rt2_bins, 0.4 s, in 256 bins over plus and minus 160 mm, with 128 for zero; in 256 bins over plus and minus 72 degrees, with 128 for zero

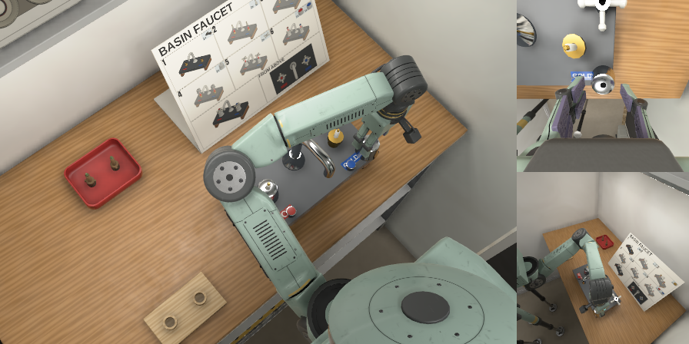R 469 -337 140, 0 0 -100, 1 -100 0, 59. Base. Camera 222 269 1328, 27 -28 -92, -64 -77 5

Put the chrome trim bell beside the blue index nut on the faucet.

0 129 128 102 128 128 128 130 128 128 128
